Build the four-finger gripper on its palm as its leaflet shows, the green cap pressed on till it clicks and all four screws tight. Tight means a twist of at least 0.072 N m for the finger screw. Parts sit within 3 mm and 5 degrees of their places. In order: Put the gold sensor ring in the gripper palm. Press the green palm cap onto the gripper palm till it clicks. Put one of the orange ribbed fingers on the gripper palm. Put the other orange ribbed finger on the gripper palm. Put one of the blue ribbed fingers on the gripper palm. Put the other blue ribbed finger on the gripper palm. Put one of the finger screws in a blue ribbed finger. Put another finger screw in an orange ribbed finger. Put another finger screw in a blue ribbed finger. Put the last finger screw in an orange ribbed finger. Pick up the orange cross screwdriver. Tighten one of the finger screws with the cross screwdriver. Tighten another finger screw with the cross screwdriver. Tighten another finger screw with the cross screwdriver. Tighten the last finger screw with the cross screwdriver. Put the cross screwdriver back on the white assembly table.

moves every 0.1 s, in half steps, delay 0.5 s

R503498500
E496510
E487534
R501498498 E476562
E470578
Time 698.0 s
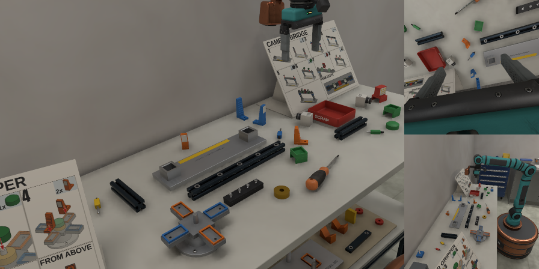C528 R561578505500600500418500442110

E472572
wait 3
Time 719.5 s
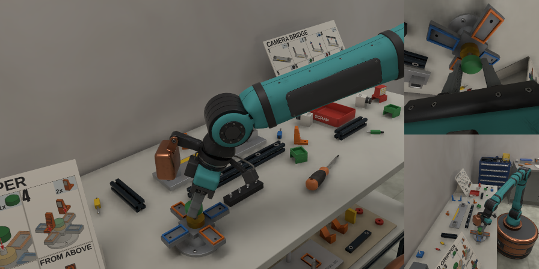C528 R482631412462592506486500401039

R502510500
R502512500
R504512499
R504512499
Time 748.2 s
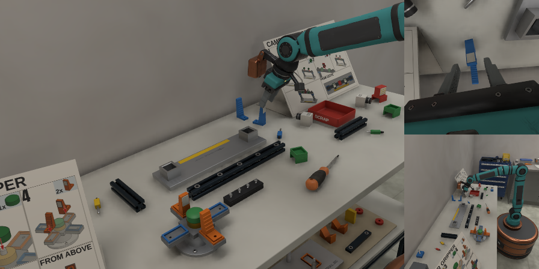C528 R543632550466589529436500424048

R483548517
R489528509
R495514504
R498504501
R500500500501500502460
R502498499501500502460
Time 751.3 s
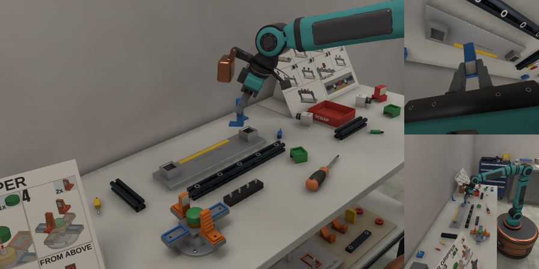C528 R513615496456589510479501402021

R426478323498452502500
R427478323498452500500
R427476323498454500500
R427476324498456501500
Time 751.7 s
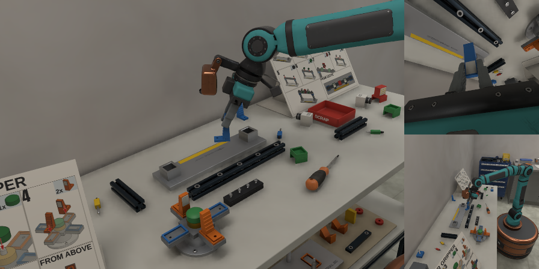C528 R501611469455589499504501400021

R426480325498458501500
R427498328497460501500
R433522338497464501500
R448558371497468501500
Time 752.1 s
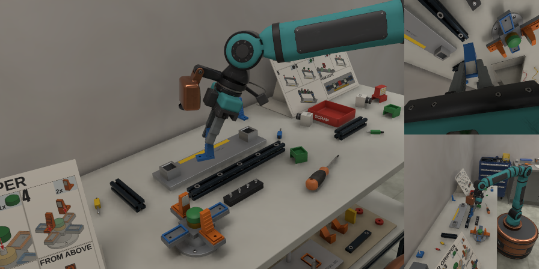C528 R490608442457589488529501404021

R466588413497474501500
R484598453497480501500
R494590479
R500560493500492500500
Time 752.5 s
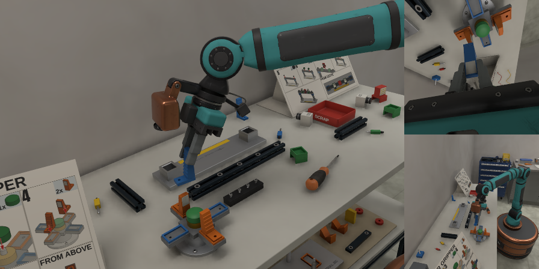C528 R478607416461589479549501413021

R502530497
hold
R503502500
hold
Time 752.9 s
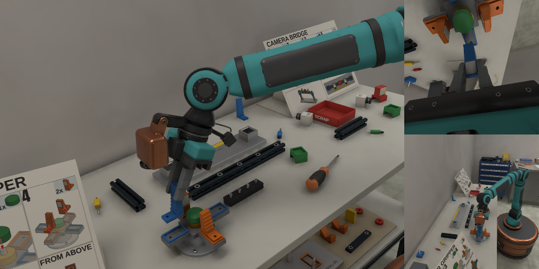C528 R474621405463589473559500419021

hold
hold
hold
hold
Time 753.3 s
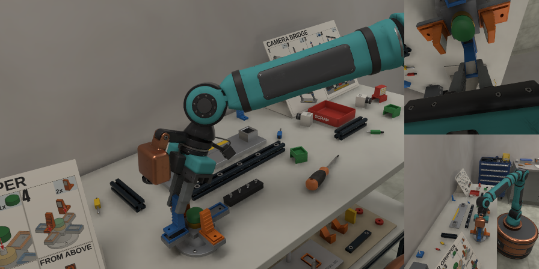C528 R474625405464589473560500420021

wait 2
R503498500
R504504501
R503506502
R502506501
R502506501
R503508500
R503510500
R503510500
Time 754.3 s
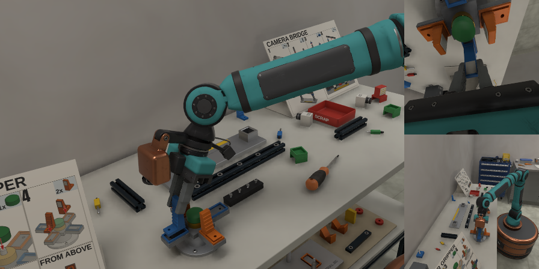C528 R474626405464589473560500420021

R503508500
hold
R503504500
hold
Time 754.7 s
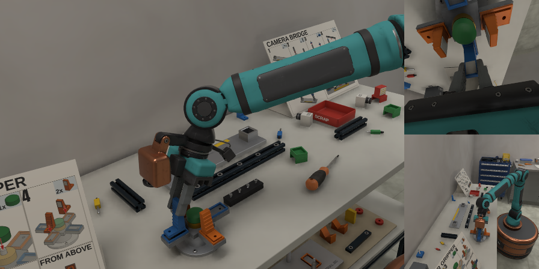C528 R474627405464589473560500420021

hold
R503498500500500500512
hold
hold
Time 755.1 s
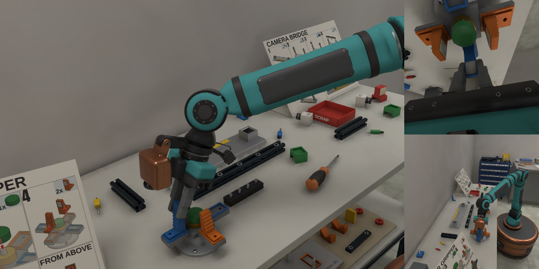C528 R473629405464589473560500420021

hold
hold
hold
R504482501
R506466502
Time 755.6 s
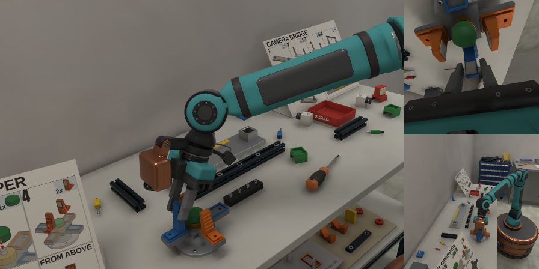C528 R474629405464589473560500420033

R509448504
R511434508500502500515
R518420523500506503500
R525414546500512503500
R538434590498522506500
R547462630496530505500
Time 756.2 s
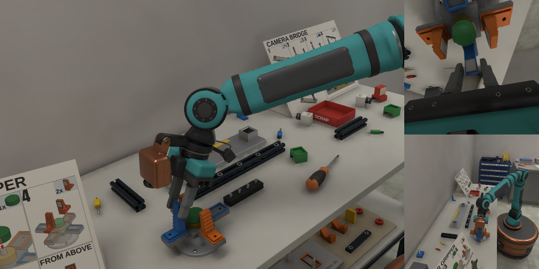C528 R474625405464589473560500420033

R554490660496538507500
R558508672496544507500
R558516678497550510500
R560520681498554510500
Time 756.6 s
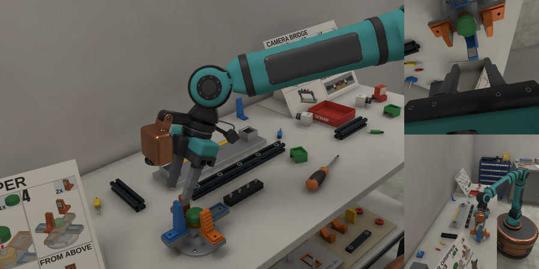C528 R477614411461589474556500417048

R559520683499556513500
R560520682500558513500
R562520683501560513500
R562520686502562512500
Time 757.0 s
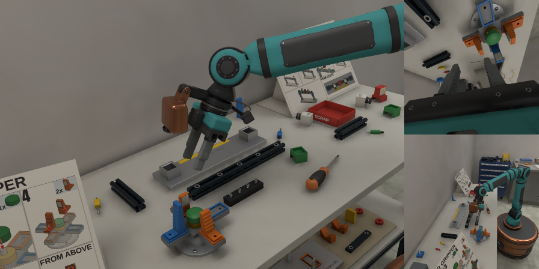C528 R485614437453586481537499407048

R562520685503564512500
R561520686504564512500
R563520687505562512500
R564522688506562513500
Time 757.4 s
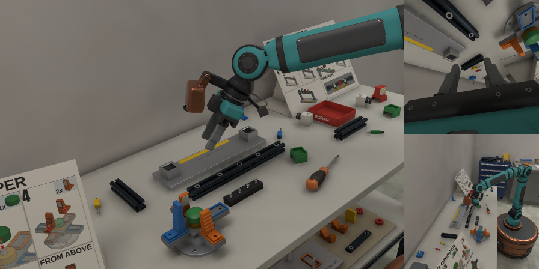C528 R494617465444583495508499400048

R566520687507562513500
R565520685508560510500
R567520685509558509500
R567520686509556509500
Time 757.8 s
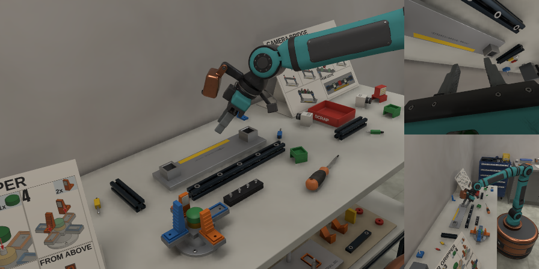C528 R503620493441579515475499403048

R567520685510552508500
R565520682509548508500
R559524671508542506500
R548526654507536504500
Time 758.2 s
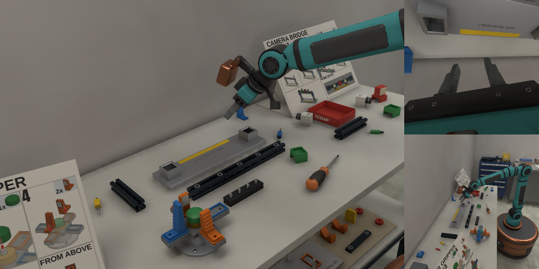C528 R512624522444575535446499416048

R529532626506526503500
R509532593504516501500
R500526556
R497514528
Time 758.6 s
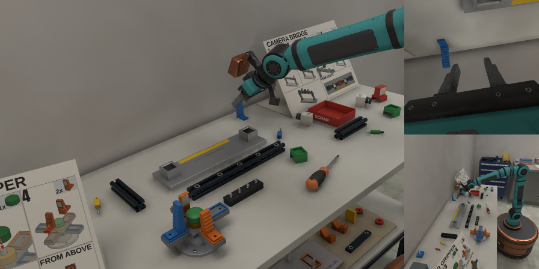C528 R522627550452571552426499433048

hold
R502498504502502501500
hold
hold
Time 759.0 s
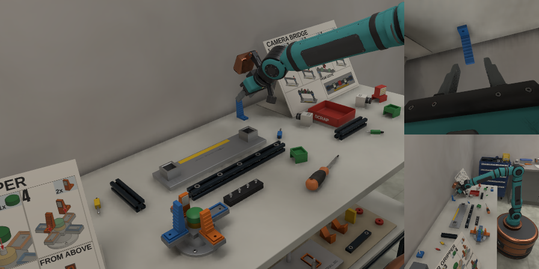C528 R525633567458570558419500441048

hold
R490516515
R478534528
R473544538
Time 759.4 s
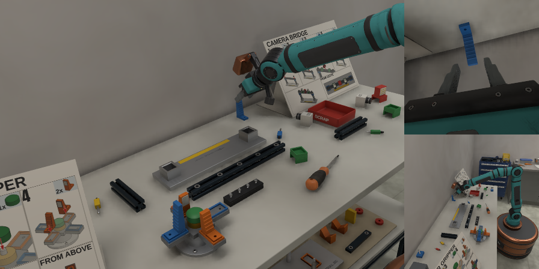C528 R525633568458569559418500442048

R476540534
R486524520
R493510510
hold
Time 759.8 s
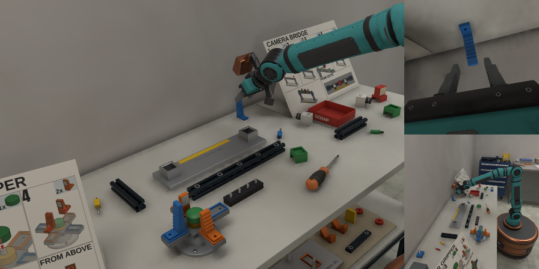C528 R523635570458569559418500442048

R500498500500500500460
R503498500500500500460
R503498500500500500460
R503498500500500500472
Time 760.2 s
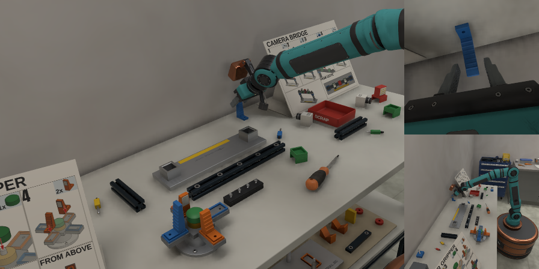C528 R520641574458569559418500442048

hold
hold
hold
hold
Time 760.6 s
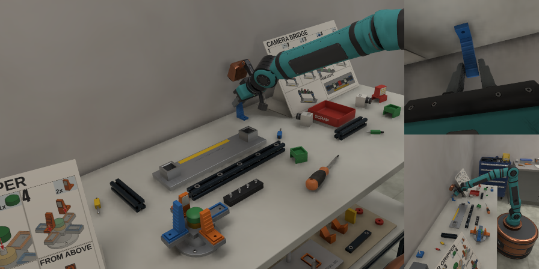C528 R520641574458569559418500442021

R501488498
R501480498
R501468498
R501456498
R499430494500494500500
R498408482500488500500
R489404440500478500500
R478418395500470500500
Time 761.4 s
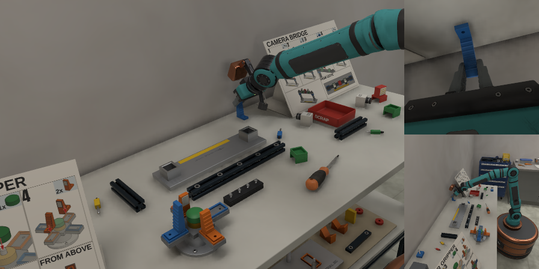C528 R520639574459569559418500442021

R468444353500462500500
R463468330499456502500
R462484319499450501500
R461494314499446501500
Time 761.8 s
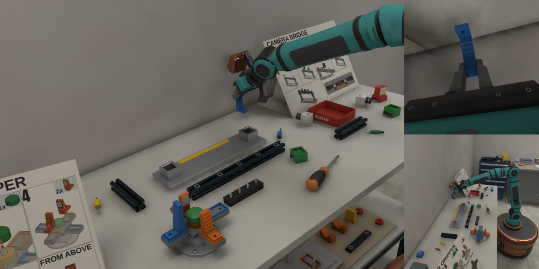C528 R520629573457570557420500440021

R462496313498442501500
R462496313498442501500
R461496310498440501500
R461496309498438501500
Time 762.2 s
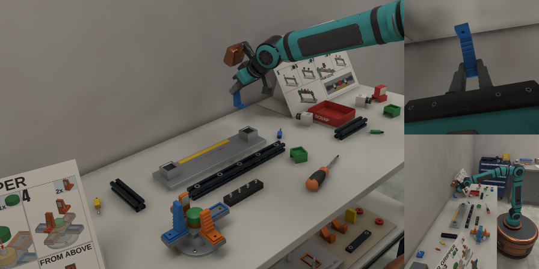C528 R515621552447570548433501425021

R463496307498436501500
R465496307498436501500
R467496308498436500500
R467496309498436502500
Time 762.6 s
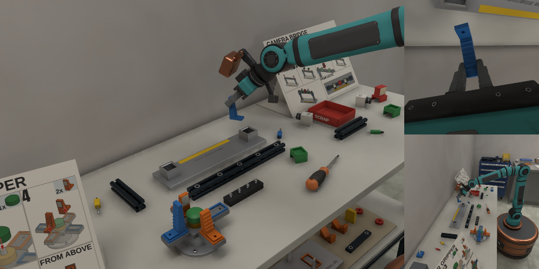C528 R509620523435569531458501409021

R468496310498438502500
R467496309498438500500
R469496310498442500500
R470496310498444500500
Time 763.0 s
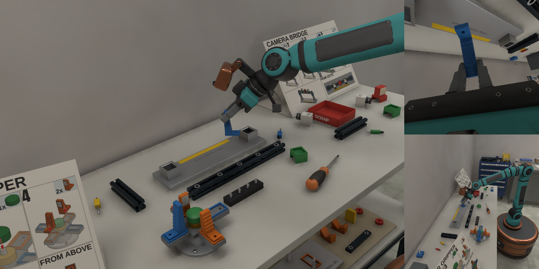C528 R503620494429570508489501401021

R471498310498448499500
R472498315498450499500
R474500329497456501500
R479504349497464501500
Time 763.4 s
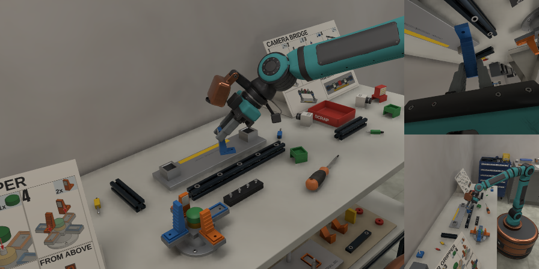C528 R497620465430569485522501402021

R484516383497474501500
R489526417500482500500
R494526452500490500500
R498516476
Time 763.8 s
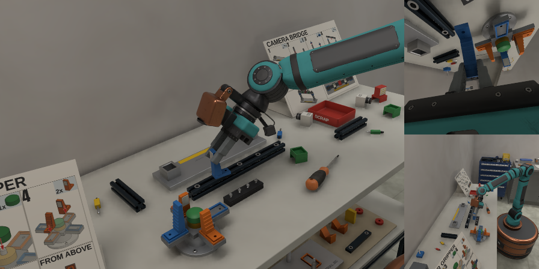C528 R492620436437570467547501412021

hold
hold
hold
R503498500
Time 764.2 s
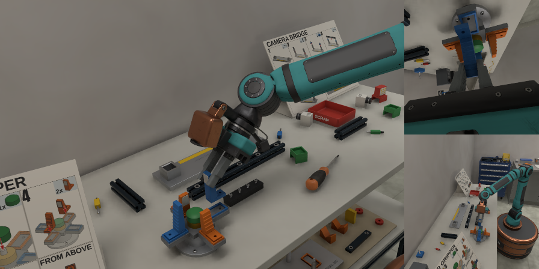C528 R489622419442570458559501419021

hold
R504502501
R504506501499500502500
R504508501
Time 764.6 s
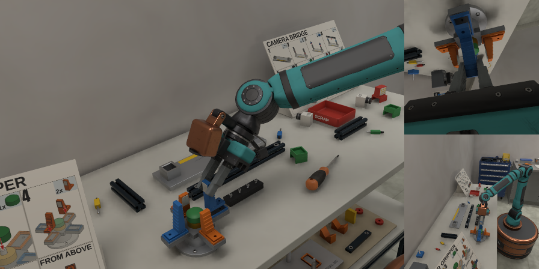C528 R489624417442570457560500420021

R504508501
R504506501
R503506500
R503508500
R503510500
R503508500
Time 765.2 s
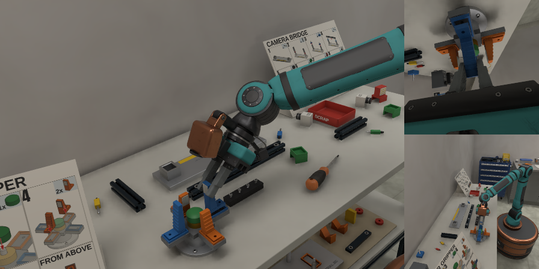C528 R489625417442569457560500420021

hold
R503502500500500500500
hold
hold
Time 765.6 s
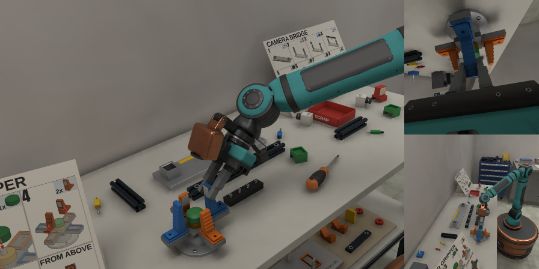C528 R489627417442569457560500420021

hold
R503496500
hold
hold
hold
R503498500500500500512
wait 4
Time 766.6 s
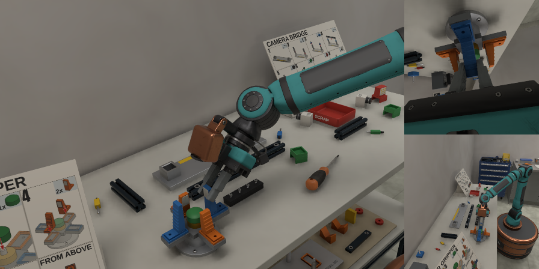C528 R489628417442569456560500420021

R503496500
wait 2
R506484502
R509470504
R514452508
R518442513501502498500
R524456531507504490500
R533480552516508479500
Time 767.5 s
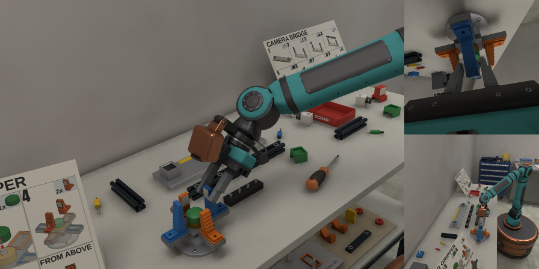C528 R489628417442569456560500420033

R539512571526514462500
R540534584534520446489
R542550586540524436500
R542558585542526430500
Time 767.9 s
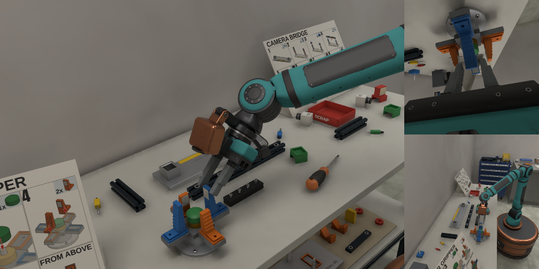C528 R491621418442569457560500420033

R544564581542528429500
R542568575538526430500
R532570555530520443500
R522566533521514461500
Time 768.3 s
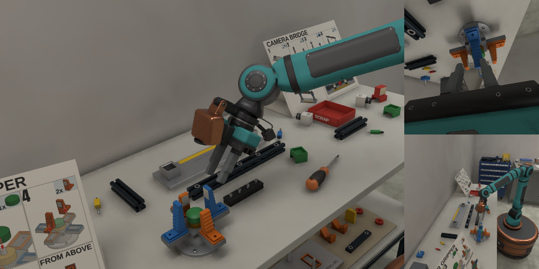C528 R497623428455584470554499416022

R512548516512508479500
R508526506
hold
R503500499501500498500
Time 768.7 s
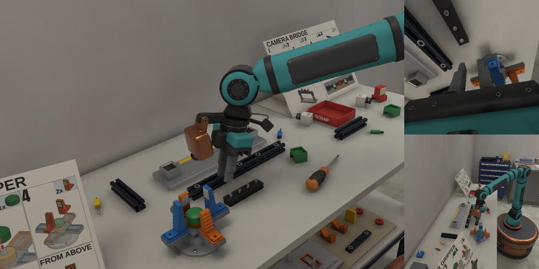C528 R503633441487599493542499409022

R503498499
hold
R502500501
R503518499
